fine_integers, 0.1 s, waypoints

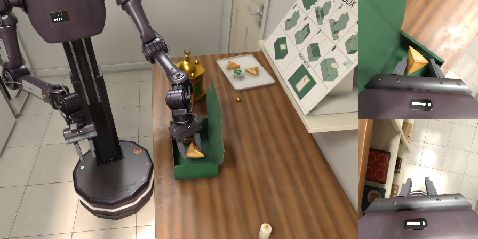R 501 -74 942, 40 1 -92, 0 -100 0, 35. L 649 287 966, 35 9 -93, 24 -97 0, 59. Base. Camera 1338 6 1796, -70 24 -67, 36 93 -4
50060,-7376,94199,-30720,-31,-6338,3482,64875,28699,96559,-30242,-3648,-5573,5860,0,0,0

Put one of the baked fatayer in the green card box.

50100,-7373,94156,-30721,-29,-6340,3482,64885,28698,89560,-30243,-3650,-5557,5715,-1,71,6
